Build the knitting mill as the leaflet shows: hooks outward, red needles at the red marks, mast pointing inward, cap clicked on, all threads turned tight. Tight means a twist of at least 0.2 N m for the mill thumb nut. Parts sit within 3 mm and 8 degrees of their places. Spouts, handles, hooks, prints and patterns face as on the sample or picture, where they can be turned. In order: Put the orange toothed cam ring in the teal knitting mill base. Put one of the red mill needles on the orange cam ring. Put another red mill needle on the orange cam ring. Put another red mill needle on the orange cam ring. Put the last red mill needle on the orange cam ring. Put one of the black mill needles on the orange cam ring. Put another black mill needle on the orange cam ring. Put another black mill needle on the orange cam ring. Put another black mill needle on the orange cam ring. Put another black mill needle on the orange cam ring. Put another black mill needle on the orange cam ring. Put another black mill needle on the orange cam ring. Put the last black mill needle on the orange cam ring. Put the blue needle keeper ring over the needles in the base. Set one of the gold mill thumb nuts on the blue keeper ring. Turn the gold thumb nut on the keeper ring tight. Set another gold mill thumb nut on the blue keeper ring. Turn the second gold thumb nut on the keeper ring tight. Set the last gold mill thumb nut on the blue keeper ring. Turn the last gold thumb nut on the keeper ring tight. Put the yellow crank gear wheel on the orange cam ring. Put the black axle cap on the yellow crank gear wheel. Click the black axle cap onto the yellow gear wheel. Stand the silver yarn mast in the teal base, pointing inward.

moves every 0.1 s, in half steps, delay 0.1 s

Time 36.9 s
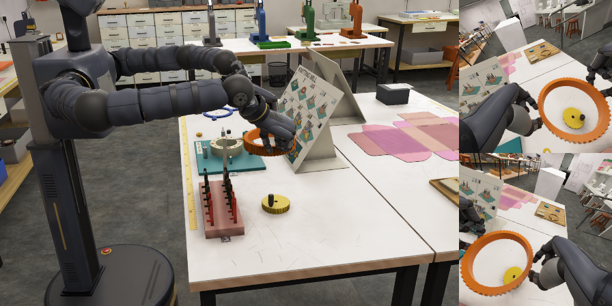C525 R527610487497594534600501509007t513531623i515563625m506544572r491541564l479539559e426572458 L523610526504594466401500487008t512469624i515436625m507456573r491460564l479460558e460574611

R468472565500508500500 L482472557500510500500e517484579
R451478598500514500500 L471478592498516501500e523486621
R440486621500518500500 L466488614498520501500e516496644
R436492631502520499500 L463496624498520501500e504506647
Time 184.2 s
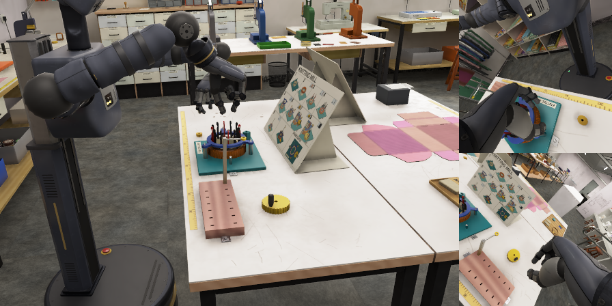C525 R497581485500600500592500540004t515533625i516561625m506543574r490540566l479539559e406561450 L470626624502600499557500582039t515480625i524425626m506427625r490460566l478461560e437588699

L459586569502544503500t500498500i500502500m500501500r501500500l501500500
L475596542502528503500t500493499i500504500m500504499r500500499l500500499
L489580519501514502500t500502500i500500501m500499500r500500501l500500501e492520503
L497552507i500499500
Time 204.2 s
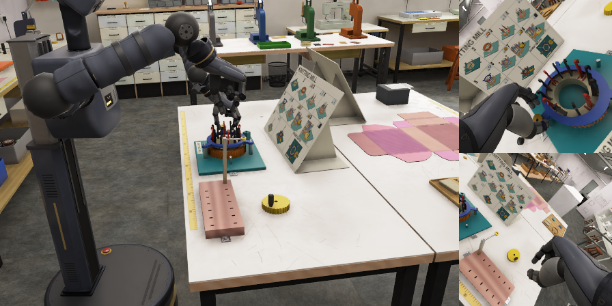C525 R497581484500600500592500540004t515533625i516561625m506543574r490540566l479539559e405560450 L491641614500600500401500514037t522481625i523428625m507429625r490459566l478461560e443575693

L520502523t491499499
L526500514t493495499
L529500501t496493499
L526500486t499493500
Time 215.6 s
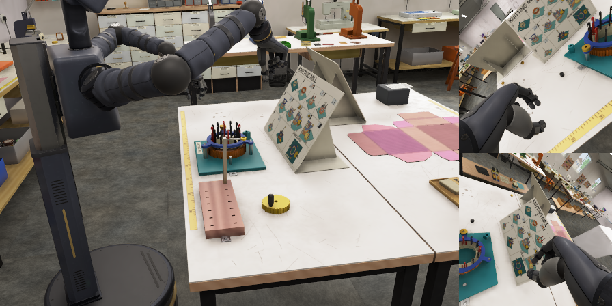C525 R528581561500600500562500579004t515533625i516561625m506543574r490540566l479539559e464560487 L456628671500600500400500499031t516477625i524430625m506430625r490460566l479461560e368568720

L507504503 B542500500
B551500501
B553500501
B548500501
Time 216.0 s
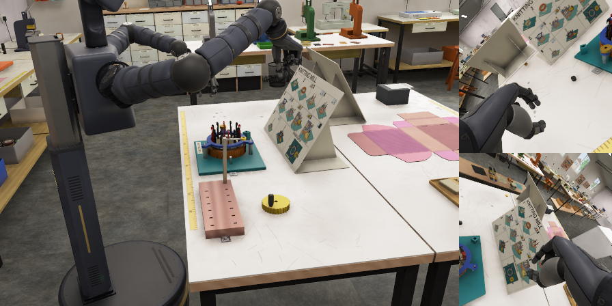C525 R542581568500600500562500579004t515533625i516561625m506543574r490540566l479539559e479561494 L471628679500600500400500499031t516477625i524430625m506430625r490460566l479461560e383567728

B538500501
B523500501
B508500498
B500500489
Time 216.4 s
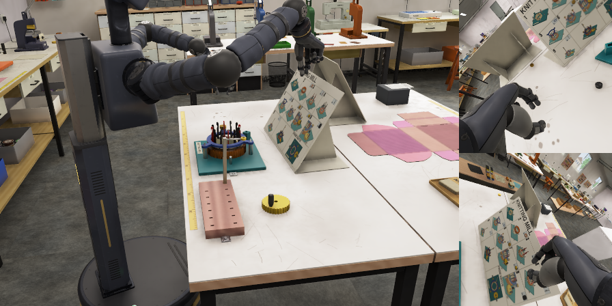C525 R558582577499600500561501579004t515533625i516561625m506543574r490540566l479539559e494560502 L487628687499600500400499499031t516477625i524430625m506430625r490460566l479461560e398567735

B499500475
R498498494 L500498496 B499500459
B500500446
R504502495 L505502497 B500500437
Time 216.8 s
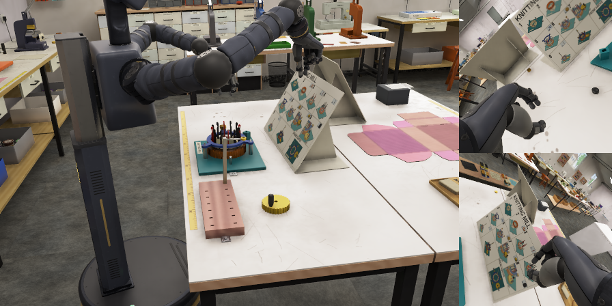C525 R555581565500600500567500575004t515533625i516561625m506543574r490540566l479539559e487560495 L491627680500600500400500506031t516477625i524430625m506430625r490460566l479461560e407567735

B500500432
B500500429
B500500429
B500500432
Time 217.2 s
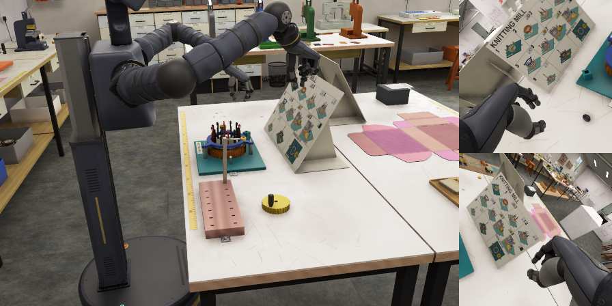C525 R546581533500600500580500560004t515533625i516561625m506543574r490540566l479539559e464561478 L507628658500600500403500526031t516477625i524430625m506430625r490460566l479461560e435567729

B500500439
R498500501 B500500449
B500500461
R500500504 B500500475
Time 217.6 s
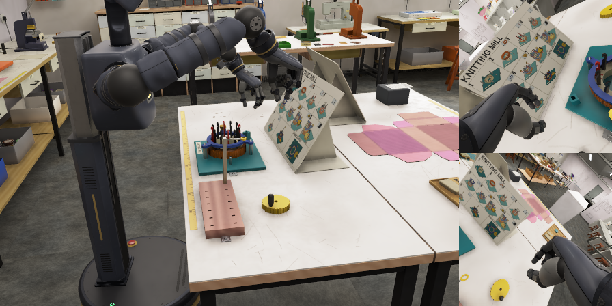C525 R531581505500600500590500544004t515533625i516561625m506543574r490540566l479539559e441561467 L516628636500600500410499543031t516477625i524430625m506430625r490460566l479461560e459567719

L500500504
R503500505 L500500504
hold
hold
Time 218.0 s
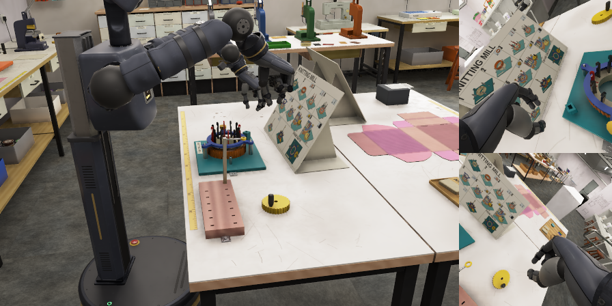C525 R527581499500600500592500539004t515533625i516561625m506543574r490540566l479539559e435561465 L518628630500600500412500547031t516477625i524430625m506430625r490460566l479461560e464567716

hold
hold
L503490508500498500500t499502500i500497500m500498500
L510480522500494500500
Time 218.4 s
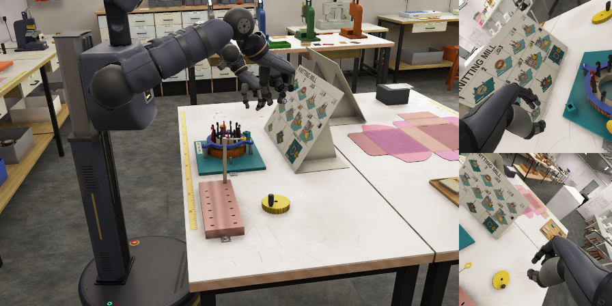C525 R527581500500600500592500540004t515533625i516561625m506543574r490540566l479539559e435561465 L518628631500600500412500547031t516477625i524430625m506430625r490460566l479461560e464567716

L521484551500484500500i500498500m500498500
L530496580500476500500t500501500
L539508601500470500500
L544516610500466500500e459514529
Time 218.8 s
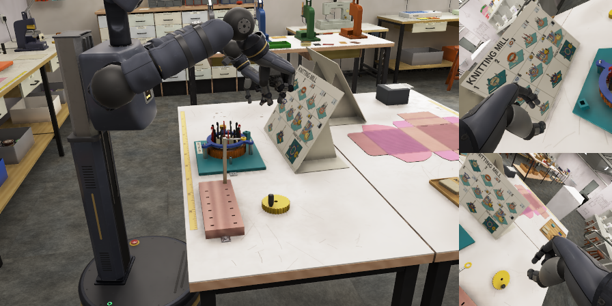C525 R527581500500600500592500540004t515533625i516561625m506543574r490540566l479539559e435561465 L522625641500600500407500537035t515478625i524428625m506428625r490460566l479461560e458568720

L546518613500464500500e463512524
L546518613502464499500e468514520
L543520612502464499500e473516517
L543520612502464499500e480514513
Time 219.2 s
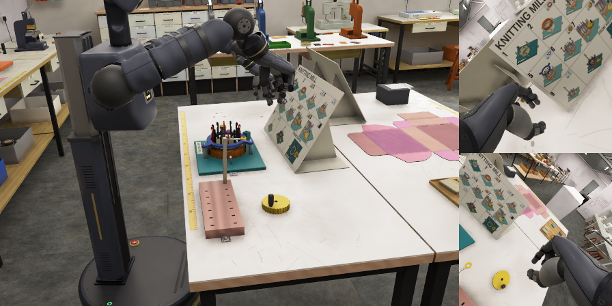C525 R527581500500600500592500540004t515533625i516561625m506543574r490540566l479539559e435561465 L532629665500600500401500512036t515479625i524428625m506428625r490460566l479461560e450572726

L544520614500466500500e492510505
L546518613500466500500e497506502
L545520611502464499500e502504499
L545518611502464499500
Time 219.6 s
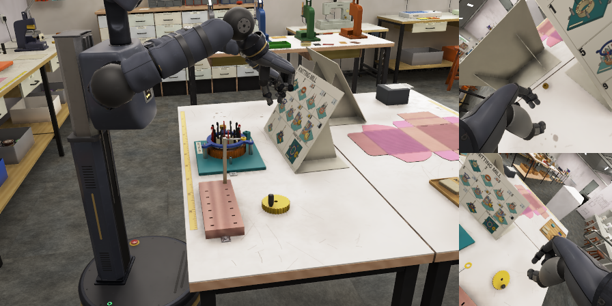C525 R527581500500600500592500540004t515533625i516561625m506543574r490540566l479539559e435560465 L541633690499600499401499485036t515479625i524428625m506428625r490460566l479461560e448574727

L545518611502466499500
L545520611502466499500
L545520611502464499500
L546522608502466499500e542506476
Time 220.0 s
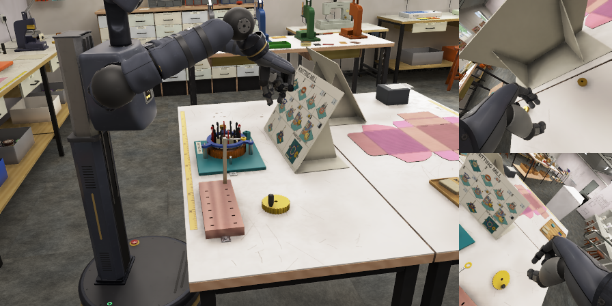C525 R527581500500600500592500540004t515533625i516561625m506543574r490540566l479539559e435561465 L551637715500600500408499460036t515479625i524428625m506428625r490460566l479461560e451576726

L541532597502470499500e545506471
L533540578502474499500
L520540546502484499500
L508534516
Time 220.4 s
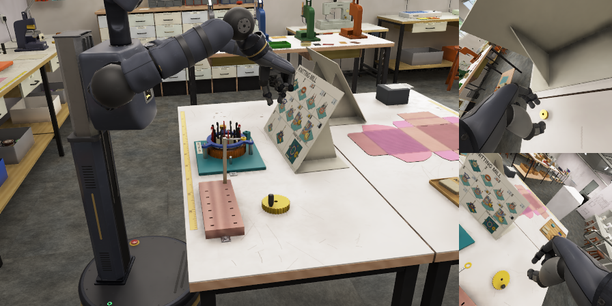C525 R527581500500600500592500540004t515533625i516561625m506543574r490540566l479539559e435560465 L559644736500600500420500440036t515479625i524428625m506428625r490460566l479461560e461578720

L502520499
L501506497
hold
hold
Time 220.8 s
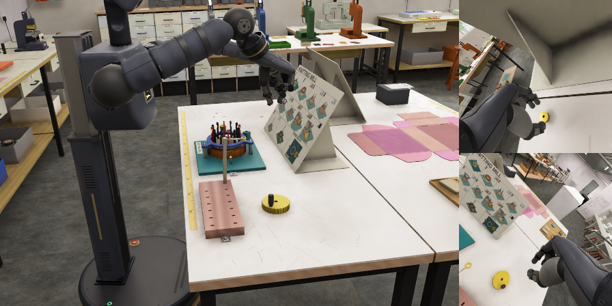C525 R527581500500600500592500540004t515533625i516561625m506543574r490540566l479539559e435560465 L560649738500600500422500438036t515479625i524428625m506428625r490460566l479461560e463581718

L497516499
L494532502
L497536502
L498532501
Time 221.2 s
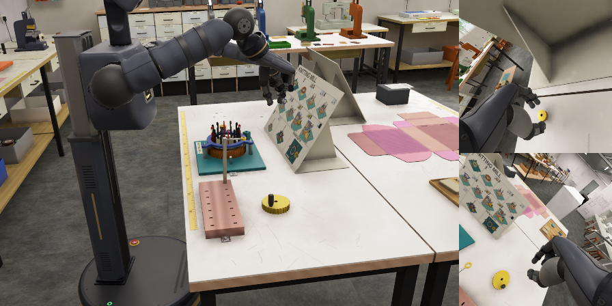C525 R527581500500600500592500540004t515533625i516561625m506543574r490540566l479539559e435560465 L560652738500600500422500438036t515479625i524428625m506428625r490460566l479461560e463582718

L500518500
hold
hold
Lt500495500i500505500m500504500
Lt500487500i500512500m500512500
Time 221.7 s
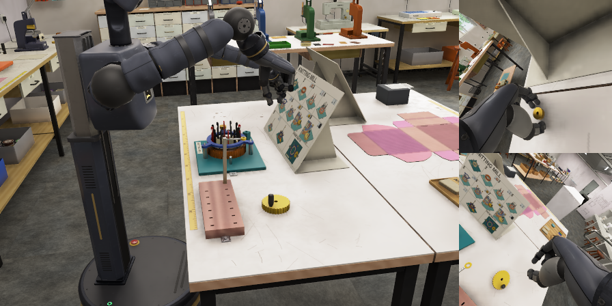C525 R527581500500600500592500540004t515533625i516561625m506543574r490540566l479539559e435560465 L560656739500600500422500438036t515479625i524428625m506428625r490460566l479461560e463584718

Li500512500m500512500
Lt500495499i500503499m500503499l500500499
Lt501492497i499503498m500501498r500499498l501500498
Lt502488496i499504498m500502498r500500497l501500497
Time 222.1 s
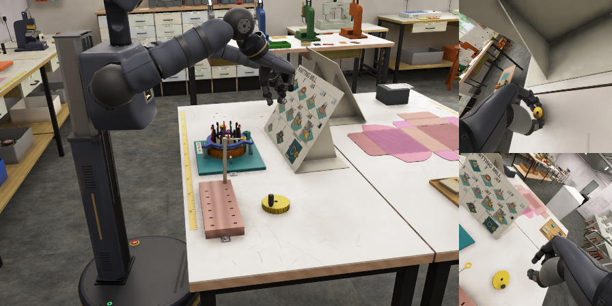C525 R527581500500600500592500540004t515533625i516561625m506543574r490540566l479539559e435560465 L560656739500600500422500438019t515471625i524436626m507437626r490460566l479461560e463584718

Lr500500497
Li499507498m499505498r500500497l501500497
Lr500500497
Lr500500497l500500498
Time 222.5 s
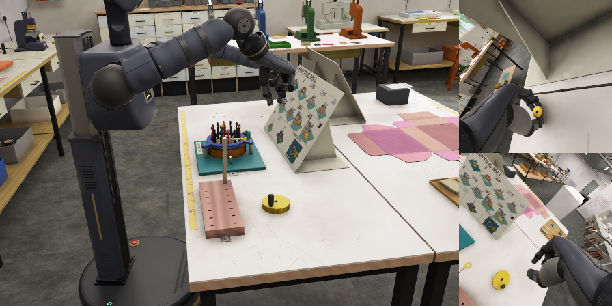C525 R527581500500600500592500540004t515533625i516561625m506543574r490540566l479539559e435560465 L560656739500600500422500438018t515469624i524435625m506436625r490460562l479461556e463584718

Lt501490497m500504499r500500497l500500498
L500498500
L499486498r500499498l500499498
L496470490500502500500
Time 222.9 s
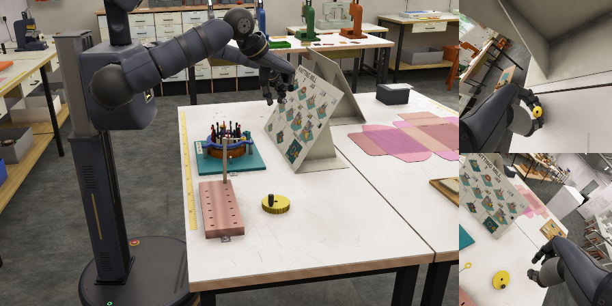C525 R527581500500600500592500540004t515533625i516561625m506543574r490540566l479539559e435560465 L560656739500600500422500438018t515469624i524435625m506437625r490460559l479461553e463584718

L482460464500512500500
L467458433500522500500r500499498l500499499
L455466408500530500500e449478532
L449476395498534501500e453482527
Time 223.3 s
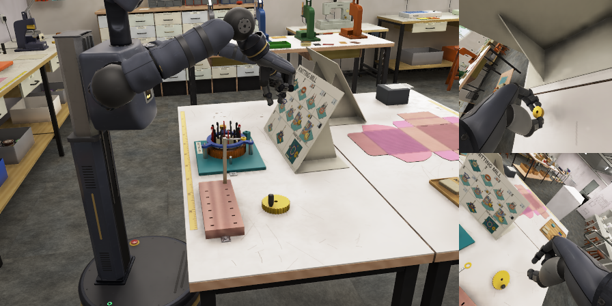C525 R527581500500600500592500540004t515533625i516561625m506543574r490540566l479539559e435560465 L556649731500600501417501445018t515469624i524435625m506437625r490459557l479460552e457580722

L447484387498536501500t500491498r499498499l500499499e457488522
L447486387498536501500
L447486387498536501500
L447484387498536501500
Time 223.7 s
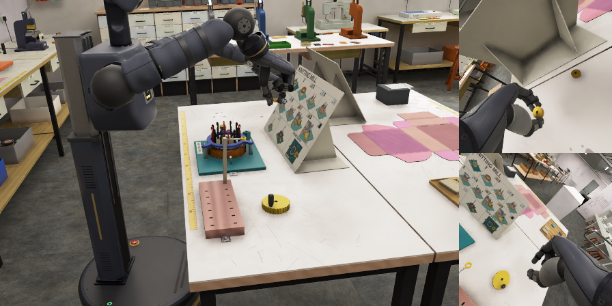C525 R527581500500600500592500540004t515533625i516561625m506543574r490540566l479539559e435561465 L545645707500600501405501468018t515469624i524436625m506437625r490457556l478458551e448577727

L448486386498536501500
L453486385498536501500e503492498
L457486385501536502500e515486493
L461484383500536500500e525486487
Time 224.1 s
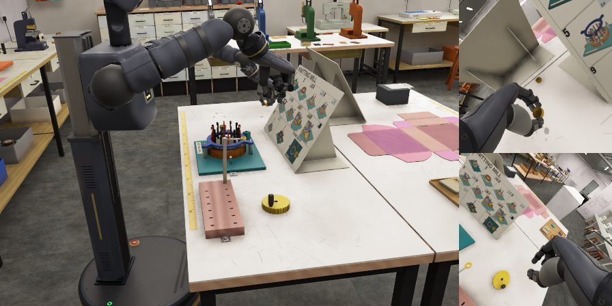C525 R527581500500600500592500540004t515533625i516561625m506543574r490540566l479539559e435560465 L534641683501600500400501494018t514469624i524436625m506437625r490457556l478458551e445577729

L462486382498536501500
L464484381498536501500
L467484381498536501500
L471486381498536501500e558478461
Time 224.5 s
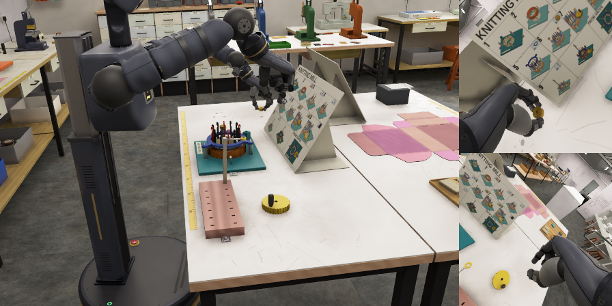C525 R527581500500600500592500540004t515533625i516561625m506543574r490540566l479539559e436561465 L526638657501600500402501521018t514469624i524436625m506437625r490457556l478458551e452574725

L476486380500536500500
L477484379500536500500
L479484378498536501500t501490497m500503499
L482484379498536501500e567482426
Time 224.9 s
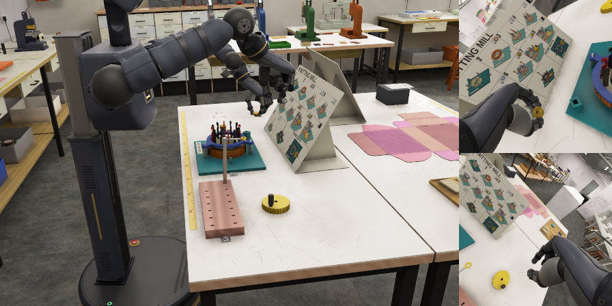C525 R527581500500600500592500540004t515533625i516561625m506543574r490540566l479539559e435561465 L520635631500600501412500547018t514469624i524436625m506437625r490457556l478458551e466570715

L483486380500536500500e564480421
L485484379500536500500e559484417
L485488379498536501500e554490413
L483494385497534499500e547496413
